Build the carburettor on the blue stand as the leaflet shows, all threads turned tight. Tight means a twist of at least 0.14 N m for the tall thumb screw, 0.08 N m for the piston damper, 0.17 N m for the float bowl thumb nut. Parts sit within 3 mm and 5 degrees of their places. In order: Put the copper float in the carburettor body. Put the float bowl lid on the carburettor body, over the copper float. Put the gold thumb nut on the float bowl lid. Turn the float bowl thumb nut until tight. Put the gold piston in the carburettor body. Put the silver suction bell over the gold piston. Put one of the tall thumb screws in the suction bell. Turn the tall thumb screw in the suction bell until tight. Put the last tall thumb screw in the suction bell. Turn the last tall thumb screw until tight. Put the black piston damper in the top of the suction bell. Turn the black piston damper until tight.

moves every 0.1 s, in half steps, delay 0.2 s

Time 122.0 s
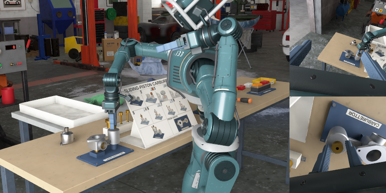C514 R460640663499600501504501400033e479559730 L516541562414529542545506589110e551591506

hold
R500500500500500500484
hold
hold
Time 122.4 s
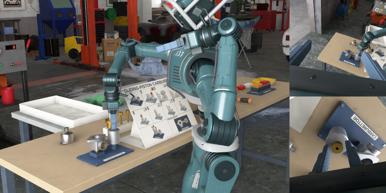C514 R460640663499600500516501401031e479559730 L516541562414529542545506589110e551591506

hold
R500500498500504500500
R500500498500536500494
R500500498500576500500e500496500
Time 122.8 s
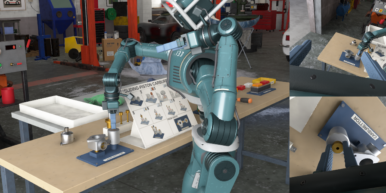C514 R460640663499600501515501401022e479559730 L516541562414529542545506589110e551591506

R500500498500596502500
R500500498500602502500
R500500498500602500500
R500500498500602500500e500498500
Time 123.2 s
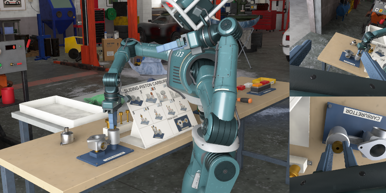C514 R460640663499600501451500413022e479559730 L516541562414529542545506589110e551591506

R500500498500602502500
R500500498500602502500
R500500498500602502500
R500500498500604502500
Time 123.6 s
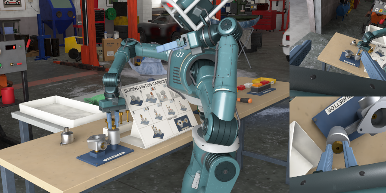C514 R460640663499600501404500471022e479560730 L516541562414529542545506589110e552591505

R500500498500602502500e500498502
R500500498500602502500
R500500498500602502500
R500500498500602502500
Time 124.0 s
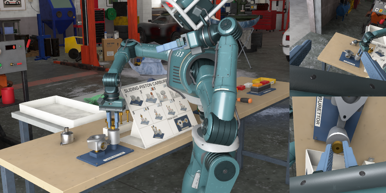C514 R460640663500600501412499547022e479560730 L516541562414529542545506589110e551591506

R500500498500602502500e500498500
R500500498500604502500
R500500498500602502500
R500500498500602502500
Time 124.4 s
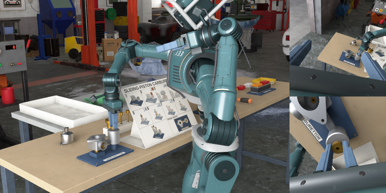C514 R460640663500600501470499595022e479561731 L516541562414529542545506589110e551591506

R500500498500602502500e500498500
R500500498500602502500
R500500498500604500500
R500500498500602500500
